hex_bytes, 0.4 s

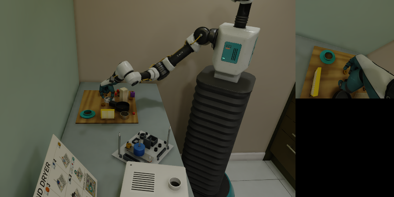R -187 650 1163, 1 100 0, -92 0 40, 22, tips 15 21 124, 15 73 125, 6 43 74, -10 40 66, -21 39 60. Base. Camera 761, 4 48 88, 100 -8 0

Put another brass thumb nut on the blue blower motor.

5EFA719227FD7FB920C5C800800800800800800800800800800800800800800800800800800
